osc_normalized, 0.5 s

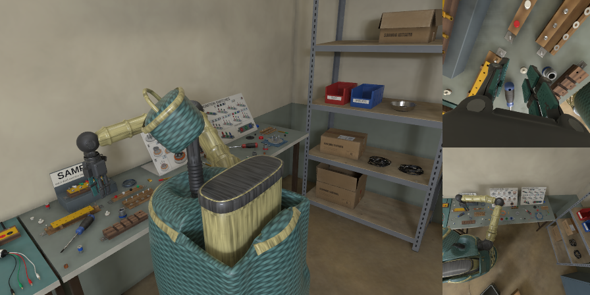R 626 52 102, -1 0 -100, -97 -26 1, 38. Base. Camera -514 489 735, 63 -67 -39, -75 -66 -6

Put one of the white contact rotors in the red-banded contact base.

[0.242, 0.722, -0.003, 0.000, 0.000, 0.000, 0.32, 0.000, 0.000, 0.000]
